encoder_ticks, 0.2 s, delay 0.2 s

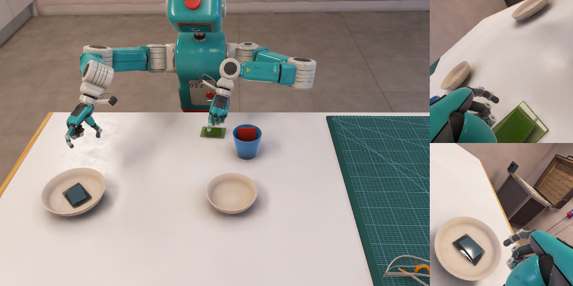R joints 130 44 -101 70 69 -76 75, 515 -249 917, 28 11 -95, 72 -68 13, 40, tips 10 -3 76, 10 65 77, 4 29 49, -7 27 43, -14 25 39. L joints 113 48 -82 136 71 -78 92, 331 40 832, -3 -27 -96, -100 10 0, 40, tips 9 3 76, 10 -65 77, 4 -29 49, -6 -27 44, -14 -26 39. Torso joints 152. Camera 1207 111 1501, -76 -5 -65, -4 100 -3
3525,2545,905,2848,2829,1188,2900,40,10,-3,76,10,65,77,4,29,49,-7,27,43,-14,25,39,3338,2592,1112,3599,2853,1158,3093,40,9,3,76,10,-65,77,4,-29,49,-6,-27,44,-14,-26,39,152

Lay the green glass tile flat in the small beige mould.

3525,2545,905,2848,2829,1188,2900,40,10,-3,76,10,65,76,4,29,48,-7,27,42,-14,25,38,3286,2603,1079,3620,2774,1178,3108,40,9,3,76,10,-65,77,4,-29,49,-6,-27,44,-14,-26,39,152
